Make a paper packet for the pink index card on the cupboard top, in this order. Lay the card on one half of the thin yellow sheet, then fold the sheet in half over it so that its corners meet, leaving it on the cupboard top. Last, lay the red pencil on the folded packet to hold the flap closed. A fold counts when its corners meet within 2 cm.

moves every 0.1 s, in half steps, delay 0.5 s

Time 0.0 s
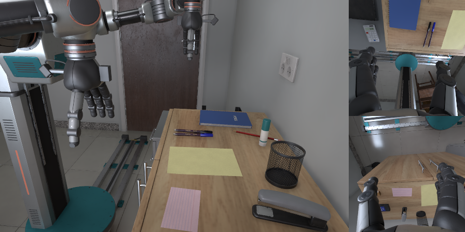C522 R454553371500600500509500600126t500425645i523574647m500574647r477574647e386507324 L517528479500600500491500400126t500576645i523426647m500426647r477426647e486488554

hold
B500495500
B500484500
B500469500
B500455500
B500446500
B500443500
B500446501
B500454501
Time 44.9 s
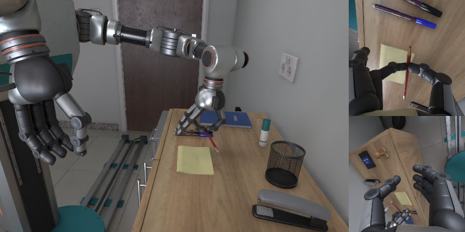C522 R458548334529595489411531535026t500477645i523521647m500521647r477521647e383515286 L526582420491600499599509511000t500512629i523417643m500494631r477408638e500521498

hold
L500500500
hold
L500502500
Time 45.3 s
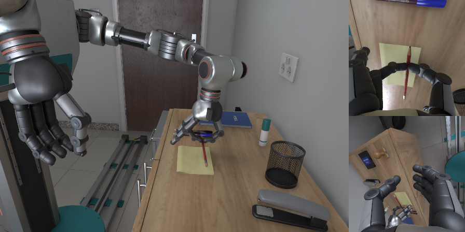C522 R458548334529595489411531535026t500477645i523521647m500521647r477521647e383515286 L524590414491600501600509497000t500512629i523417643m500494631r477408638e499524491

L500512500
L500524500
L500526500
L500520500
L500510500
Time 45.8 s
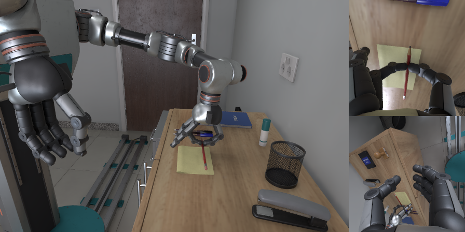C522 R458548334529595489411531535026t500477645i523521647m500521647r477521647e383515286 L524591415491600501600509496000t500512629i523417643m500494631r477408638e499525491

hold
hold
Lt500499499m500502499
Lt500501500m500501500
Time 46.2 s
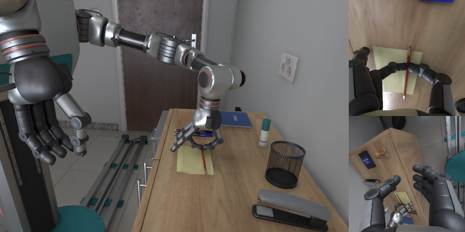C522 R458548334529595489411531535026t500477645i523521647m500521647r477521647e383515286 L524596415491600501599509496000t500512629i523417643m500494631r477408638e498527490

Lm500499500
Lt500502500m500498500
Lt500503500m500497500
Lt500505500i500495498m500493500r500497498
Lt500505500i500489494m500492500r500493495
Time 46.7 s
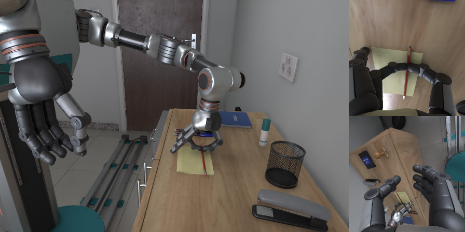C522 R458548334529595489411531535026t500477645i523521647m500521647r477521647e383515286 L524597415491600501600509496000t500512629i523417643m500494631r477408638e498528490

Lt500503500i500487492m500493500
Lt500501500i500488491r500493494
Li500490492r500494494
Lr500496497
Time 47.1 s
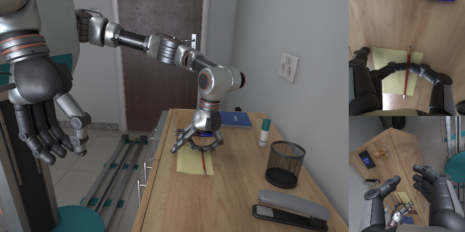C522 R458548334529595489411531535026t500477645i523521647m500521647r477521647e383515286 L524597415491600501600509496004t500514629i523417643m500492631r477408638e498528490

Lr500496496
Li500498498
Lr500497497
Li500499499
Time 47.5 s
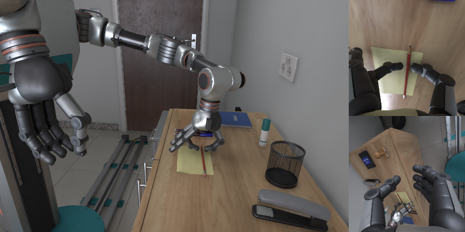C522 R458548334529595489411531535026t500477645i523521647m500521647r477521647e383515286 L524597415491600501600509496015t500518629i523405635m500485631r477403634e498528490

hold
Lr500499499
L500484500t500505500m500495500
L500454500t500511501m500489500
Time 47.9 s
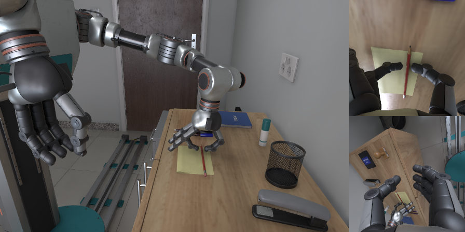C522 R458548334529595489411531535026t500477645i523521647m500521647r477521647e383515286 L524597415491600501600509496016t500518629i523399630m500484631r477400631e498528490

L495428509t500513502m500487500
L485412523
L475412542t500506501
L464422560
L459432570t500502499
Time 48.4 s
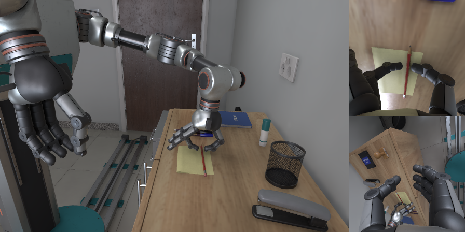C522 R458548334529595489411531535026t500477645i523521647m500521647r477521647e383515286 L524595415491600501600509496017t500518629i523398629m500483631r477398629e498527490

L456436572t500501499
L459440570t500500499
L463446562
L469454551
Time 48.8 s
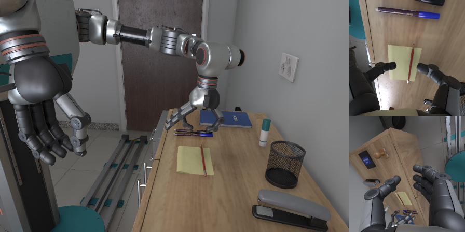C522 R458548334529595489411531535026t500477645i523521647m500521647r477521647e383515286 L521578419491600500600509497041t500530630i523398629m500471631r477398629e500519498

L475462542
L483474530
L491488515
hold
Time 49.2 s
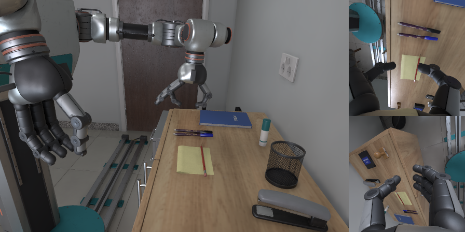C522 R458548335529595489411531535026t500477645i523521647m500521647r477521647e383515286 L512564435492600500600508496043t500531629i523398629m500470631r477397629e499513515

hold
hold
hold
hold
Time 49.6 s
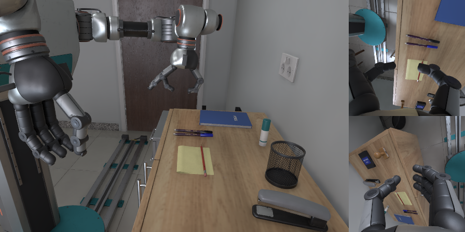C522 R458548334529595489411531535026t500477645i523521647m500521647r477521647e383515286 L507555444491600500600509496043t500531629i523398629m500470631r477397629e497510524

hold
hold
hold
hold
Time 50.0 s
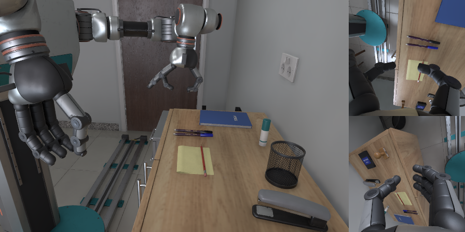C522 R458548334529595489411531535026t500477645i523521647m500521647r477521647e383515286 L506555444491600501600509496043t500531629i523398629m500470631r477397629e497509525

hold
hold
hold
hold
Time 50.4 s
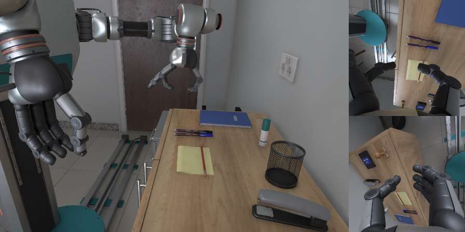C522 R458548334529595489411531535026t500477645i523521647m500521647r477521647e383515286 L506555444491600501600509496043t500531629i523398629m500470631r477397629e497510525

hold
hold
hold
hold
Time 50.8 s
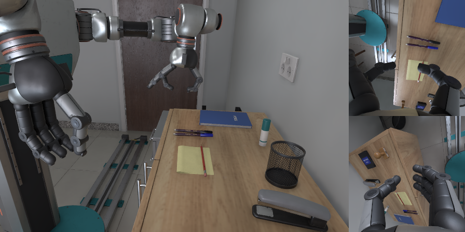C522 R458548334529595489411531535026t500477645i523521647m500521647r477521647e383515286 L506555444491600501600509496043t500531629i523398629m500470631r477397629e497510525

done
